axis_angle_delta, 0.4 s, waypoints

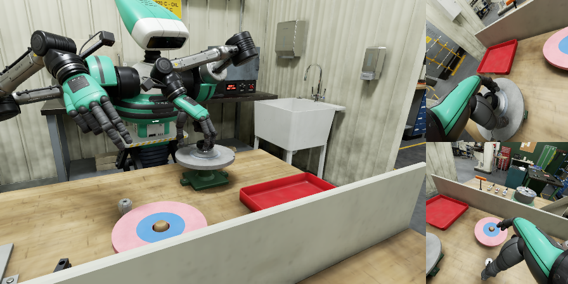R 512 -259 206, 5 42 -91, 99 -10 1, 96, tips 15 -12 123, 24 105 124, 6 106 125, -10 40 67, -22 39 59. L 450 -45 125, 0 1 -100, -80 -60 0, 62, tips 15 -8 125, 24 -84 125, 9 -87 125, -10 -40 66, -21 -39 60. Base. Camera 1045 -376 365, -79 52 -33, 55 84 2

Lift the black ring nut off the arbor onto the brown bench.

right position: -0.1 0.2 0.1; rotation: -0.90 -0.43 0.06 0.1; thumb: 0.0 0.0 0.0; index: -0.1 0.0 0.0; middle: 0.0 0.0 0.0; ring: 0.0 0.0 0.0; little: 0.0 0.0 0.0
left position: 0.0 3.7 0.0; rotation: -0.87 0.19 0.46 0.4; gripper: 6.2; thumb: 0.1 0.0 0.0; index: 0.0 0.0 0.0; middle: -0.3 0.2 0.0; ring: 0.0 0.0 0.0; little: 0.0 0.0 0.0
base: 0.0 0.1 0.1
